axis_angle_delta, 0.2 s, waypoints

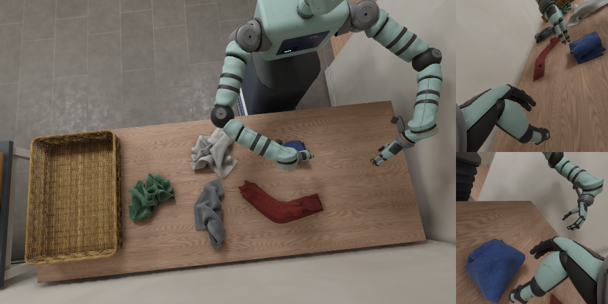R 539 -86 107, 0 0 -100, 1 100 0, 70, tips 13 -2 104, 18 80 106, 3 81 105. L 606 225 152, 0 -1 -100, -64 77 -1, 46, tips 13 -10 105, 18 -69 106, 3 -69 106. Base. Camera 658 -416 1186, -19 3 -98, 22 98 -1

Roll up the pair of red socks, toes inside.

right position: 0.6 0.1 -0.3; rotation: -0.06 0.99 0.14 0.3; gripper: 7.0; thumb: 0.0 0.0 0.0; index: 0.0 0.0 0.0; middle: 0.0 0.1 0.0
left position: 0.7 0.1 -0.4; rotation: -0.05 0.99 0.16 0.3; gripper: 4.6; thumb: 0.0 0.0 0.0; index: 0.0 0.0 0.0; middle: 0.0 0.0 0.0
base: 3.2 0.2 0.0
